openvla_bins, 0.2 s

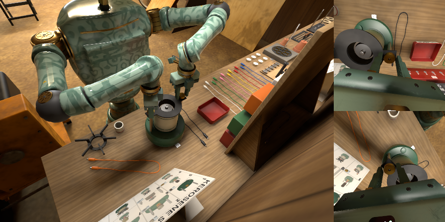R -64 0 674, -5 62 78, -10 -78 62, 37. L 66 -72 741, -5 63 77, 90 -31 32, 37. Base. Camera 746, 6 -62 -78

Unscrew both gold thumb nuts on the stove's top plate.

128 128 128 127 145 149 86 128 128 128 128 144 149 85 128 128 128
